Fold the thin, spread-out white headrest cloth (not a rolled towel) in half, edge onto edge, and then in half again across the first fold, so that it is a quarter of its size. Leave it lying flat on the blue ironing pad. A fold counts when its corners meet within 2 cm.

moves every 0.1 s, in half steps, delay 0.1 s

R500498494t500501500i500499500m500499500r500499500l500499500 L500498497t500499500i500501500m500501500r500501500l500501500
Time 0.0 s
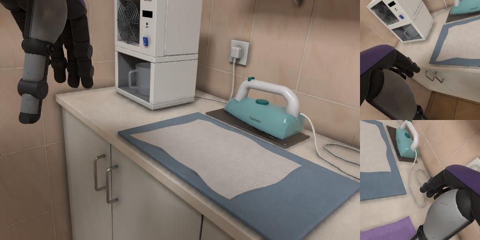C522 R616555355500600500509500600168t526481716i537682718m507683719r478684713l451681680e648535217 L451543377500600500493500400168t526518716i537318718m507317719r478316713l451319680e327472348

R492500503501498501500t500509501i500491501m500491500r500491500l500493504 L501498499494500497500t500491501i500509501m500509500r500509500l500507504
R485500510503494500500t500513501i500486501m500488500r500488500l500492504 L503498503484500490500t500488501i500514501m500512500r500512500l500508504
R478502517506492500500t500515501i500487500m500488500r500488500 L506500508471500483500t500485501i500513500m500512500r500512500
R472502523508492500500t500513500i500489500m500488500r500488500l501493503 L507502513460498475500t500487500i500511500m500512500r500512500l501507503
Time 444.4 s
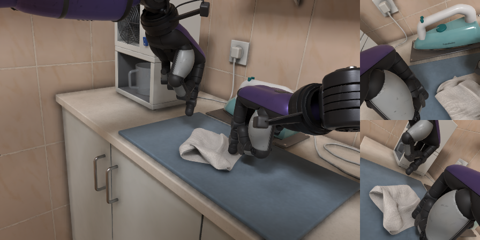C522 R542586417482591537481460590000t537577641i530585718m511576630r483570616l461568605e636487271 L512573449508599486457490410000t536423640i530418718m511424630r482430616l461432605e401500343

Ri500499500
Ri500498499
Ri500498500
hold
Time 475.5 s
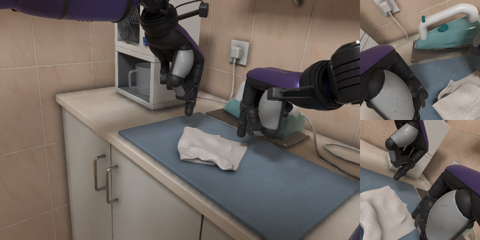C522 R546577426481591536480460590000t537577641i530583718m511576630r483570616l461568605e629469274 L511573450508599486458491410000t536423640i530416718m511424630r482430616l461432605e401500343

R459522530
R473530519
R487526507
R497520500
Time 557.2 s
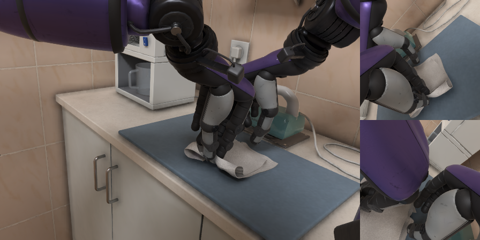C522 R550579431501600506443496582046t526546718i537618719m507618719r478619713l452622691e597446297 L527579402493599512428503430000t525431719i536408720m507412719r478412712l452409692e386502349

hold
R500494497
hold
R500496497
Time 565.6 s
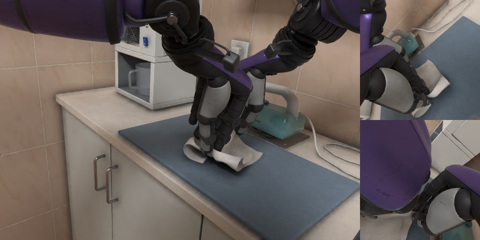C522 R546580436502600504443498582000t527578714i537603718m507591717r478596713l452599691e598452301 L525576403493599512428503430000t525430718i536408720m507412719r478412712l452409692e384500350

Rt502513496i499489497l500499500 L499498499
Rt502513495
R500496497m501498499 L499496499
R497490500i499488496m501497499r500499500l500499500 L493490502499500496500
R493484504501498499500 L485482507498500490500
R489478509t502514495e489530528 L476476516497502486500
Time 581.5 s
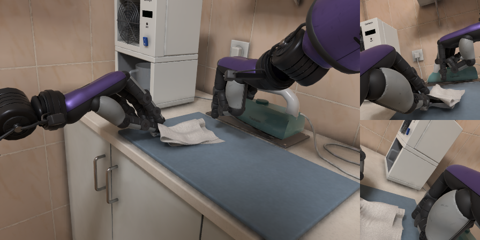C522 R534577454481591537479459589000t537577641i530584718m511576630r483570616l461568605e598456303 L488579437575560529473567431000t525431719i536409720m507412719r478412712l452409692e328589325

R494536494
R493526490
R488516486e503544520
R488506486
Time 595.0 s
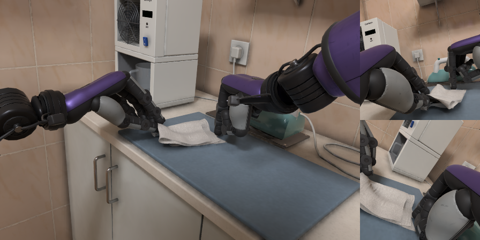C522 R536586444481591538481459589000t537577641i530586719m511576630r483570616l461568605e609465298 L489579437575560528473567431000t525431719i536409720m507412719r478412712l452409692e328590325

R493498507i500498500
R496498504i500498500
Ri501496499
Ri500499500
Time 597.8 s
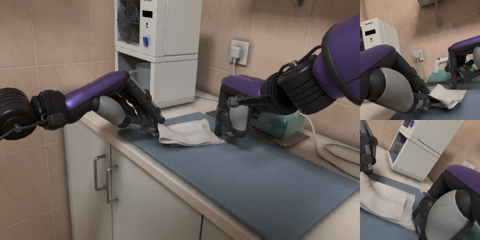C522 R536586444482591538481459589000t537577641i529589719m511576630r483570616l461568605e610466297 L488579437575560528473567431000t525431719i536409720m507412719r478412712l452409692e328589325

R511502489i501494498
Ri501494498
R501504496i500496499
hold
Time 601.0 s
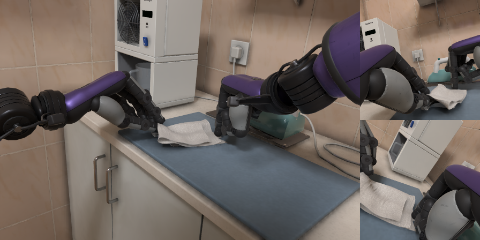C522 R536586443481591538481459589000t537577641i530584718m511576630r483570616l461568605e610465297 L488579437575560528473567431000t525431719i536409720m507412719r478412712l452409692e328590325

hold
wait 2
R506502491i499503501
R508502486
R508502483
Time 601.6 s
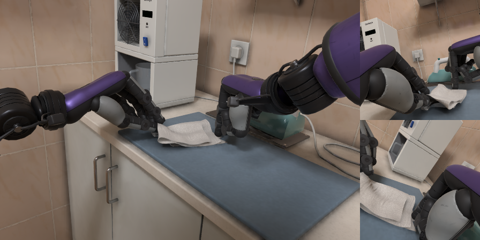C522 R536586443481591538481459589000t537577641i530583718m511576630r483570616l461568605e610466297 L488579437575560528473567431000t525431719i536409720m507412719r478412712l452409692e328590325

R508502483
R508502483
R510502484i500498499
R510504484
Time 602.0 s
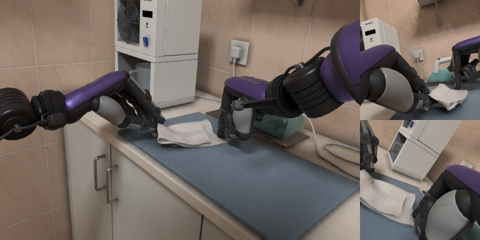C522 R538586440482590538481458589000t537577641i530587719m511576630r483570616l461568605e613466294 L488579437575560528473567431000t525431719i536409720m507412719r478412712l452409692e328589325

R510504484i500498499
hold
R501504493
Ri499502501
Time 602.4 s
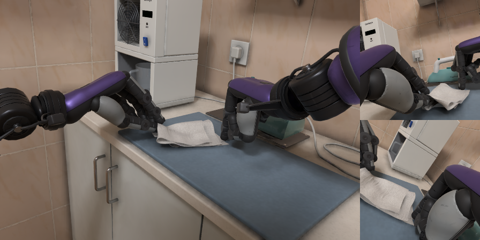C522 R540586438481590539481458589000t537577641i530583717m511576630r483570616l461568605e615467292 L488579437575560528473567431000t525430719i536409720m507412719r478412712l452409692e328589325

Ri499503501
Ri499502500
hold
Ri500501500 L504500499500498500500
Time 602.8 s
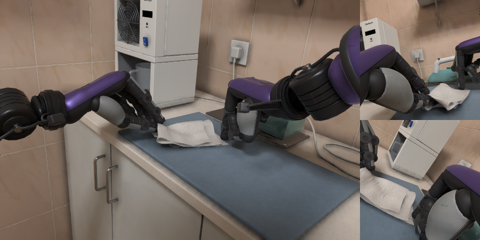C522 R540586438481591538481459589000t537577641i530585718m511576630r483570616l461568605e615466292 L488579437575560528473567431000t525431719i536409720m507412719r478412712l452409692e328590325

Ri499505502 L510500498500496500500
L514500500500494500500
Ri499502501 L514500500501490501500
Ri500496499 L517502500501490501500
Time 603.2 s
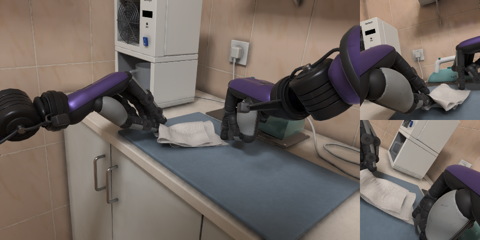C522 R540586438481591538481459589000t537577641i529587719m511576630r483570616l461568605e615466292 L490580438574560530475567430000t525431719i536409720m507412719r478412712l452409692e331592323

Ri501495498 L516502501500490500500
Ri501495498 L517500503501490499500e566534472
Ri500497499 L514502500501492499500e581544459
Ri500501500 L513502498501492501500e587544453
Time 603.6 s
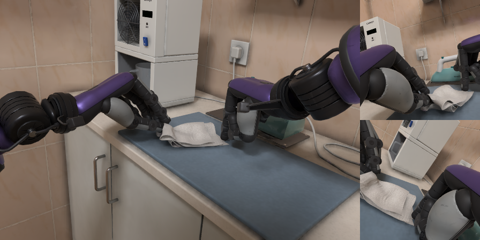C522 R540586438481591538481459589000t537577641i530582717m511576630r483570616l461568605e615466292 L493580439572560535479567428000t525431719i536408720m507412719r478412712l452409692e342599318

Ri500501500 L508502500501492499500e581536456
R500504494 L506502500501494499500e555520472
Ri499502501 Le527504493
hold
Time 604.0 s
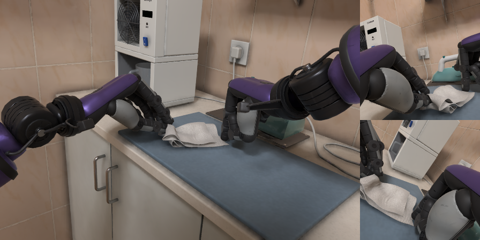C522 R540586438481591538481459589000t537576641i531582717m511576630r483570616l461568605e615466292 L495581439570560538482566427000t525430719i536408720m507412719r478412712l452409692e356607309

hold
hold
hold
R499492499i499501500
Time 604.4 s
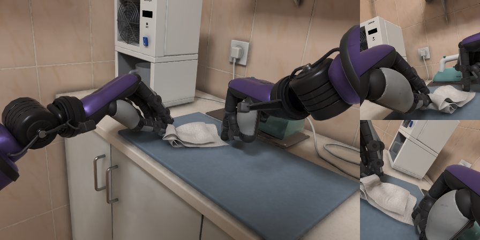C522 R540586438481591538481459589000t537577641i530583718m511576630r483570616l461568605e615466292 L495581439570560539483567428000t525431719i536408720m507412719r478412712l452409692e357608308

R496484499
R490476496
R481472490499498499500i499503501
R476476485
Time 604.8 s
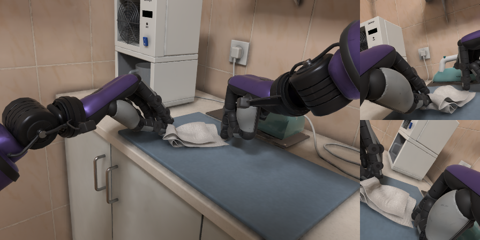C522 R539584438481591538481459589000t537576641i531581717m511576630r483570616l461568605e614464292 L495581439570560539483567428000t525431719i536408720m507412719r478412712l452409692e357608308

R471488481
R471500478
R476504479i500501500
R480506483
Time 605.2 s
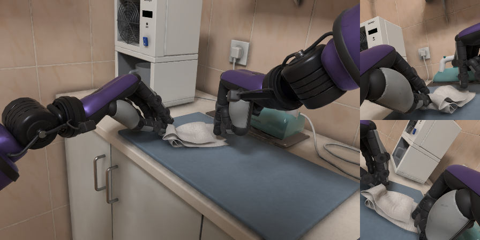C522 R533581434482591538481459589000t537577641i530583718m511576630r483570616l461568605e612459292 L495581439570560539483567428000t525431719i536408720m507412719r478412712l452409692e357608308

R487506487
R491506492
hold
Ri499503501
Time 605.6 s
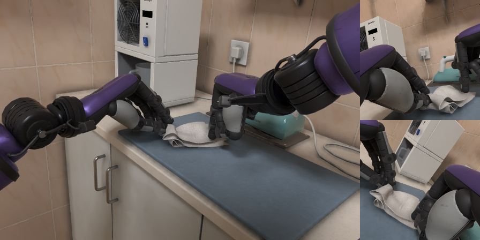C522 R530583432482591537480459589000t537576641i531580717m511576630r483570616l461568605e611459293 L495581439570560539483567428000t525431719i536408720m507412719r478412712l452409692e357608308

hold
hold
R501500499
R501504501
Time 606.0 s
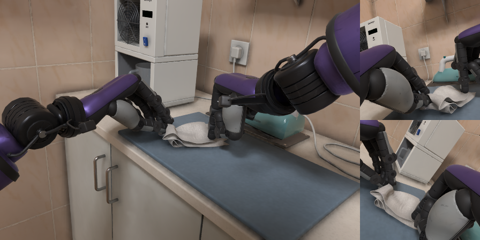C522 R530583432481591537480460589000t537576641i530581717m511576630r483570616l461568605e611459293 L495581439570560539483567428000t525431719i536408720m507412719r478412712l452409692e357608308

R501506501
R501506501
hold
hold
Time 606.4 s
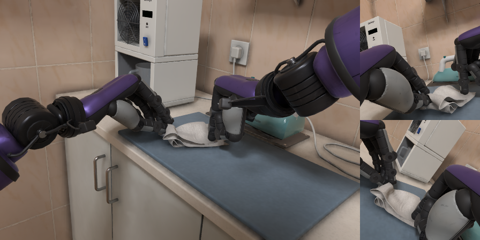C522 R530584432481591537480460589000t537576641i530581717m511576630r483570616l461568605e611461293 L495581439570560539483567428000t525431719i536408720m507412719r478412712l452409692e357608308

hold
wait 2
R500500497
hold
R500500497
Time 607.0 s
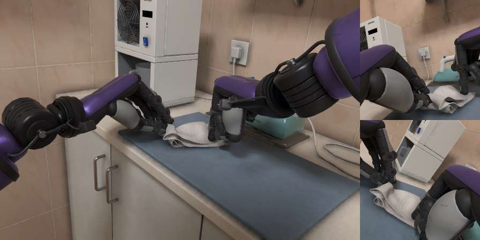C522 R530585432481591537480460589000t537576641i530581717m511576630r483570616l461568605e611461293 L495581439570560539483567428000t525431719i536408720m507412719r478412712l452409692e357608308

R500502497i500503501
hold
Ri499504501
hold
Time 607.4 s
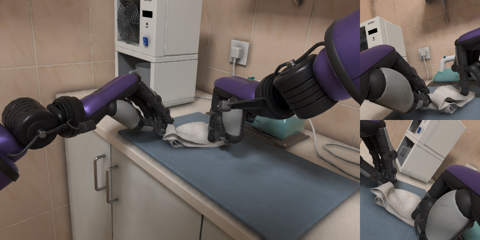C522 R530585432481591537480459589000t537577641i531582717m511576630r483570616l461568605e612462293 L495581439570560539483567428000t525431719i536408720m507412719r478412712l452409692e357608308

hold
Ri499505502
Ri499506502
hold
hold
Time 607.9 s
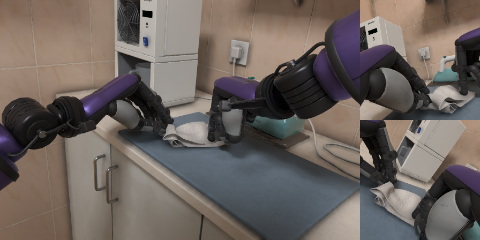C522 R530585432481591537480460589000t537577641i530585718m511576630r483570616l461568605e612462293 L495581439570560539483567428000t525431719i536408720m507412719r478412712l452409692e357608308

hold
Ri500501500
R504500501
R510500501
R513498501i500499500
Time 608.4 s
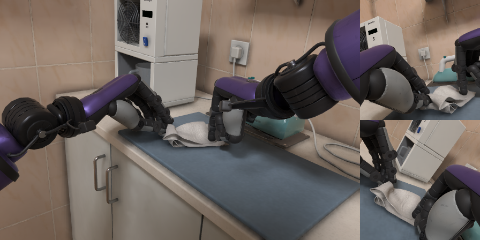C522 R531585433481591537480460589000t537577641i530586718m511576630r483570616l461568605e612462293 L495581439570560539483567428000t525431719i536408720m507412719r478412712l452409692e357608308

R516498501i500498500
R516500501
R516500501
R511498500
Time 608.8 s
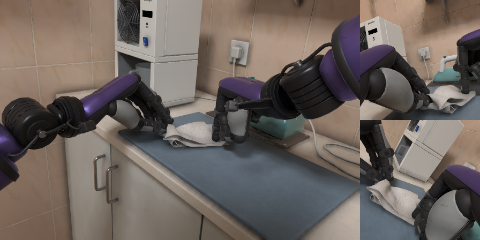C522 R534585433481591537480460589000t537577641i530585718m511576630r483570616l461568605e613463292 L495581439570560539483567428000t525431719i536408720m507412719r478412712l452409692e357608308

hold
Ri500499500
hold
hold
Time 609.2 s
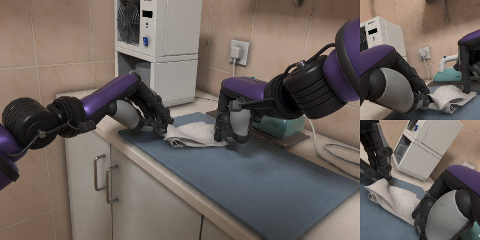C522 R535585433481591537480460589000t537577641i530584718m511576630r483570616l461568605e614463292 L495581439570560539483567428000t525431719i536408720m507412719r478412712l452409692e357608308

R500490497
R500478497
R503466503
R504458513
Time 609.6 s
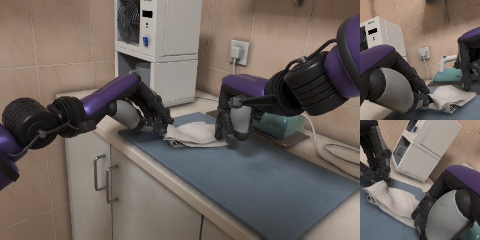C522 R535583433481591537480459589000t537577641i530582717m511576630r483570616l461568605e614462291 L495581439570560539483567428000t525431719i536408720m507412719r478412712l452409692e357608308

R510458524
R515466531
R516476532501502499500
R515484525
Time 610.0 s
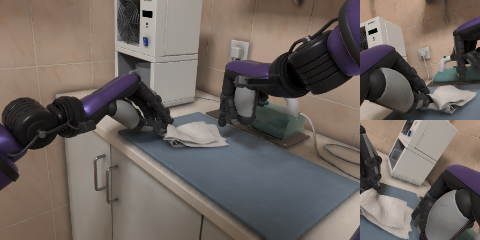C522 R537575439481591537480460589000t537577641i530582717m511576630r483570616l461568605e611457291 L495581439570560539483567428000t525431719i536408720m507412719r478412712l452409692e357608308

R507490513
R504494504
hold
hold
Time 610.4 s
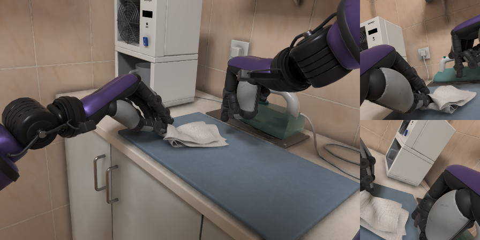C522 R539574442482591537480460589000t537577641i530582717m511576630r483570616l461568605e610456292 L495581439570560539483567428000t525431719i536408720m507412719r478412712l452409692e357608308

hold
L501496499t503476491i499513495m500504497r500497500l500498500
L501494501t502492495i500497499m500494499r499490501l500491500
L501494501t501508499i500487501m500487500r500484500l500485500
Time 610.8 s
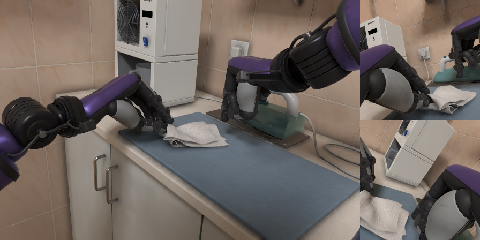C522 R539574442482591538481459589000t537577641i530582717m511576630r483570616l461568605e610457292 L495580440570560539483567428000t525430718i537408720m507411719r478410712l452407691e357608308

L501494501t501513500i500486499m500486500r500484500l500490499
Lt501516502i500488499m500486501l501490500
L500494500t500510501i500495499m500493501l500493500
Lt500507501
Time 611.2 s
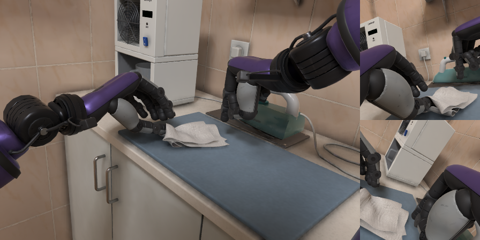C522 R539574442482591538481459589000t537577641i530582717m511576630r483570616l461568605e610457292 L495579440570560539483567428021t527441717i537393719m507394719r478393713l452392691e357607309

L501498499t500506500
hold
hold
Lt499502501
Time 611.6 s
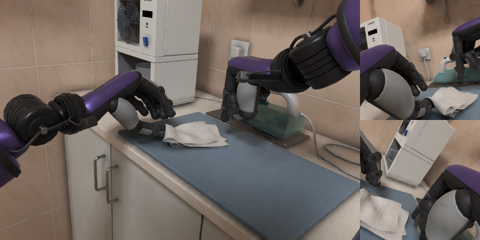C522 R539574442482591538481459589000t537577641i530582717m511576630r483570616l461568605e610457292 L495579441570560539483567428026t527445717i537393719m507393719r478392713l452389691e357607309

hold
Lt499501501
Lt499501501
L500500497t499501501
L494500492t499501501
L487502487
L481502485
L479500482t499500500
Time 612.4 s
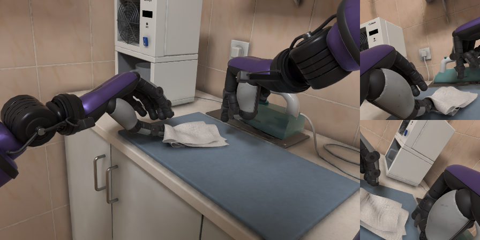C522 R539574442482591538481459589000t537577641i530582717m511576630r483570616l461568605e610457292 L493580439570560539483567428026t526445718i537393719m507393719r478392713l452389691e356608308

L477498481
L476496479t499499499
L476494479t500499499
L479490482
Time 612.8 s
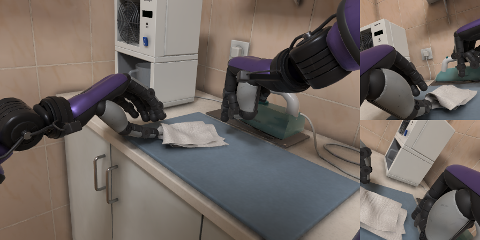C522 R539574442482591538481459589000t537577641i530582717m511576630r483570616l461568605e610457292 L488580436570560539484567428026t526444718i537393719m507393719r478392713l452389691e351610305

L483482486t501499500e483492512
L486474489e489488517
L491468492e490484521
L494466494e493480524
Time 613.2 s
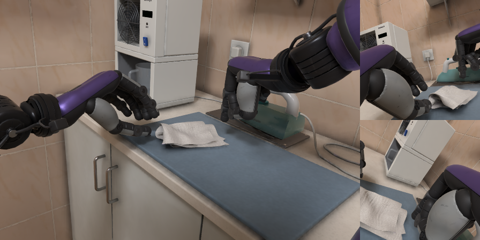C522 R539574442482591538481459589000t537577641i530582717m511576630r483570616l461568605e610457292 L484577433570559539483567428024t526443718i537393719m507393719r478392713l452389691e348611304

L497468494e496480524
L497468494e498482523
L499470496e500484523
L500474497e500486520
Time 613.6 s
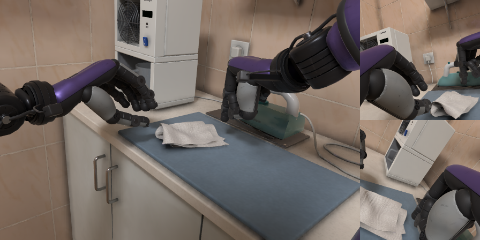C522 R539574442482591538481459589000t537577641i530582717m511576630r483570616l461568605e610457292 L483570432570560539483567428024t526443718i537393719m507393719r478392713l452389691e347609307

L500484497e502488516
L500492497
hold
hold
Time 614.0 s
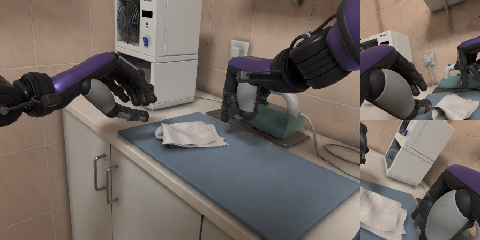C522 R539574442482591538481459589000t537577641i530582717m511576630r483570616l461568605e610457292 L482567432570560539483567428024t526443718i537393719m507393719r478392713l452389691e347608308

Li500499500
Lt525490499i502476503m500490503r500498501
Lt567462485i505430497m499452510r498475505l497492501
Lt583432459i507392476m499391496r495432502l488462498
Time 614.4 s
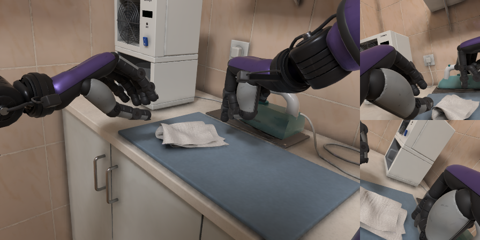C522 R539574442482591538481459589000t537577641i530582717m511576630r483570616l461568605e610457292 L482567432570560539483567428030t543437718i538377722m507386722r478390713l452388691e347608308

Lt557412434i507396456m501375471r493388480l480430485
Lt503411426i504437462m502409461r494387453l480423469
Lt482445454i502475479m502450463l489446468
Lt485481486i501491490m500485488r500482486l498476481
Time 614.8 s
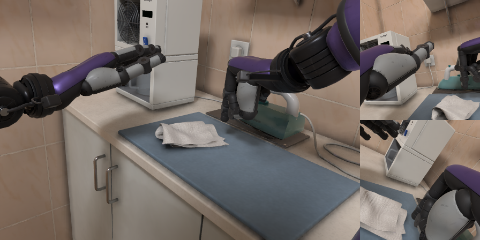C522 R539574442482591538481459589000t537577641i530582717m511576630r483570616l461568605e610457292 L482567432571559539483567428050t613330636i546258680m507249695r470260685l429307670e347608308

Lt500506507i494514513m499511509r500504504l500491491
Lt497526518i484564542m498582537r502544529l501510507
Lt480548521i485622547m500656503r507628521l511571525
Lt459567510i491627525m504656434r511663458l527628491
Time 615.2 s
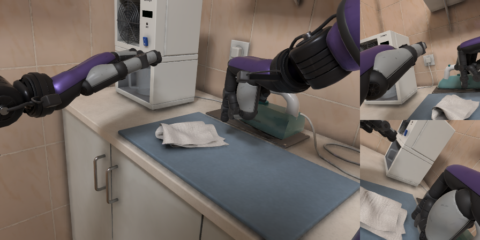C522 R539574442482591538481459589000t537577641i530582717m511576630r483570616l461568605e610457292 L482567432570560538483567428016t599339648i533297709m506297718r471283699l429302664e347608308

Lt444573490i499591499m505590418r510617411l529615441
Lt460551490i501539493r504541423l508560432
Lt480523491r501504469l507512462
Lt490504494i500502499m500501496r500500491l505501490
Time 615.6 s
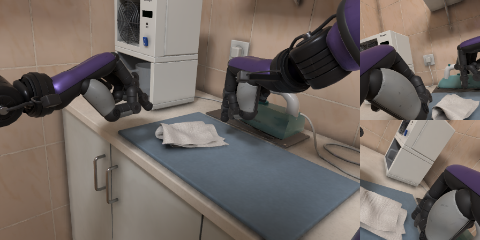C522 R539574442482591538481459589000t537577641i530582717m511576630r483570616l461568605e610457292 L482567432570560539483567428000t546422648i530413719m510424639r482430621l459433615e347608308

L503498500t497502497m500501496l502499492
L516498512502504507500t498501497m500500492e484460546
L527496529502508516500t498499497i500498501e470426582
L538494548500510523500t498498496i499497501e482400602
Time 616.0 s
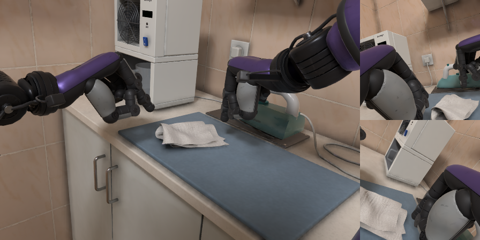C522 R539574442482591538481459589000t537577641i530582717m511576630r483570616l461568605e610457292 L485567434569562538479567429000t540426644i531419717m510424632r482430615l461432605e346606311

L545496554499512527500t498498496
L548492557500512528500t498498498
L546490559502512527500i500498501
L545492557503512525500
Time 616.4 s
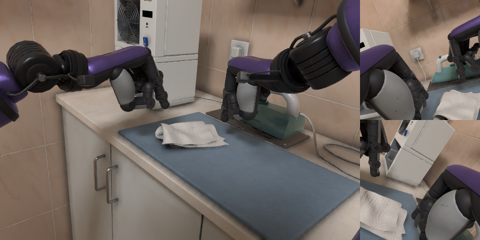C522 R539574442482591538481459589000t537577641i530582717m511576630r483570616l461568605e610457292 L495568446558575532459560431000t537423641i530418717m510424630r482430615l461432604e345583332

L545492557503510525500e563390558
L543490553505508524500e574402544
L540490545505508521500e570400537
L532494536504504515500e556406529
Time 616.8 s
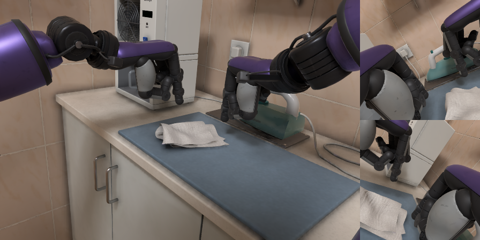C522 R539574442482591538481459589000t537577641i530582717m511576630r483570616l461568605e610457292 L504568458545586526441550437000t537423641i530416718m510424630r482430615l461432604e356558346

L522492529506502511500e546422519
L512492514e534460508
hold
hold
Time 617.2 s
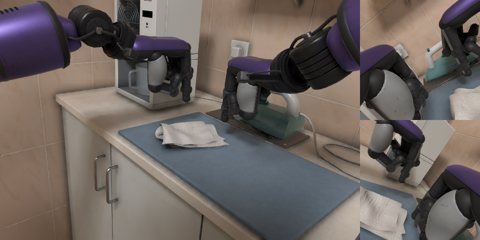C522 R539574442482591538481459589000t537577641i530582717m511576630r483570616l461568605e610457292 L509568464538589526435546439000t537423641i530416718m510424630r482430615l461432604e364540351

hold
hold
hold
L499496496
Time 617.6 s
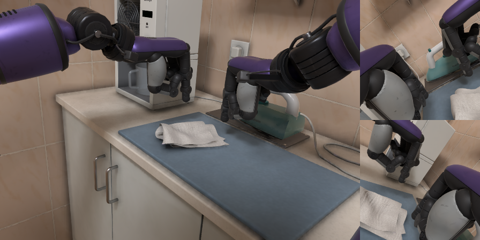C522 R539574442482591538481459589000t537577641i530582717m511576630r483570616l461568605e610457292 L508568464539588527436547439000t537423641i530416718m510424630r482430615l461432604e363542350

hold
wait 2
R503498497 L507500487
R506498500 L512502479e518492501
R508502500501500501500 L521508470e513482504
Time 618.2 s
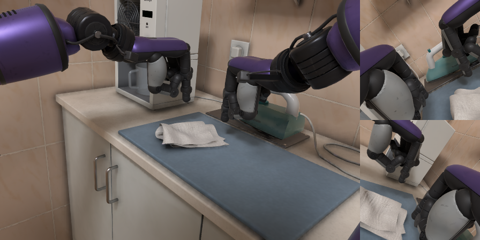C522 R539574442482591538481459589000t537577641i530582717m511576630r483570616l461568605e610457292 L509568463539588527436547439000t537423641i530416718m510424630r482430615l461432604e363542350

R508504500 L521510470e511478505
R507510498 L522518469e516480504
R506514497 L521520470499502501500e517480503
R507518496 L517526471e517482503
